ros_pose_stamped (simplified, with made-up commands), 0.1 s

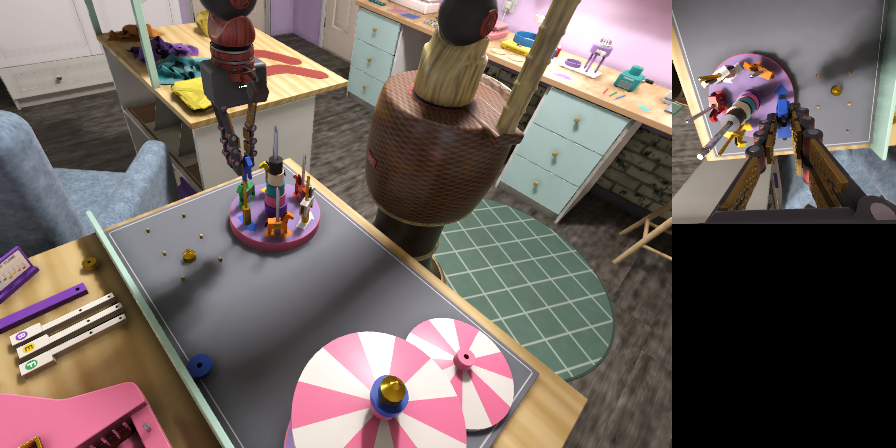R 597 201 215, 0 1 -100, 93 37 0, 17. Camera 638 780 618, -29 -66 -70, -95 29 12
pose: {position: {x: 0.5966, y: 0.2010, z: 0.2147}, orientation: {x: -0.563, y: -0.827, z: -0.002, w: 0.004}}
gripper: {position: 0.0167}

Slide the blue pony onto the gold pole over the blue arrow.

pose: {position: {x: 0.5935, y: 0.1920, z: 0.2115}, orientation: {x: -0.557, y: -0.831, z: 0.002, w: 0.002}}
gripper: {position: 0.0110}
